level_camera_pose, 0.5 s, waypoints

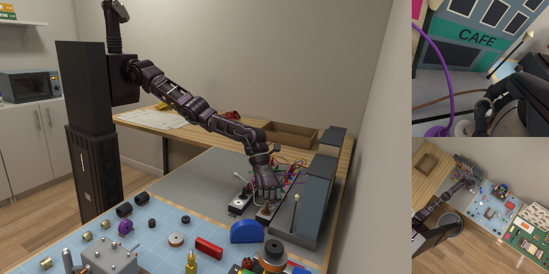R 211 440 644, 12 99 2, 21 0 -98, 0, tips 13 34 88, 18 42 90, 5 38 54, -9 35 48, -18 35 44. Base. Camera 490, 1 35 94, 100 -3 0
R553610411512599502521500402000t500500500i500500500m500500500r500500500l500500500 B500500500

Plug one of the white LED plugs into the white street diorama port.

R554611413512599503521501402000t502505499i500495498r500501499l500501499
